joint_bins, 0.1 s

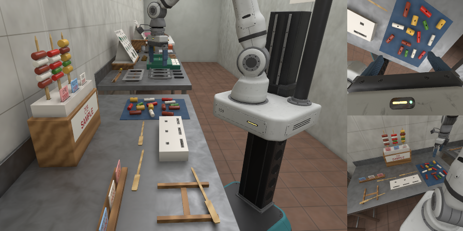R joints 62 13 116 0 52 -61, 268 -387 257, 0 0 -100, 0 -100 0, 110. Torso joints 532. Base. Camera 858 562 451, -54 -74 -39, -81 58 1

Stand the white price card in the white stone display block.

132 129 127 130 128 123 255 128 131 126 135
